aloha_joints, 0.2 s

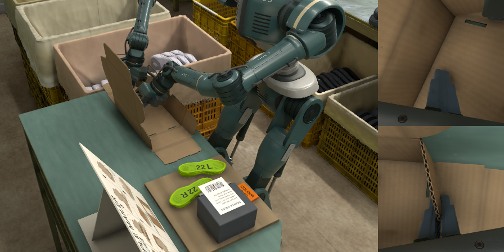R joints 74 55 -103 105 59 -54 43, 469 -238 17, 31 9 -95, 31 -95 1, 4. L joints 67 -1 -105 80 24 -62 24, 492 -128 17, 64 -23 -74, -77 -23 -59, 0. Torso joints 414. Base. Camera 972 1055 966, -40 -67 -62, -87 50 2
[1.166, -0.019, -1.828, 1.398, 0.420, -1.087, 0.421, 0.00, 1.286, 0.960, -1.792, 1.839, 1.033, -0.943, 0.758, 0.04, 0.414, 0.000, 0.000, 0.000]

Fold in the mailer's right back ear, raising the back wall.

[1.149, -0.028, -1.836, 1.358, 0.455, -1.061, 0.399, 0.00, 1.266, 0.943, -1.801, 1.810, 1.008, -0.923, 0.765, 0.06, 0.412, 0.000, 0.000, 0.000]
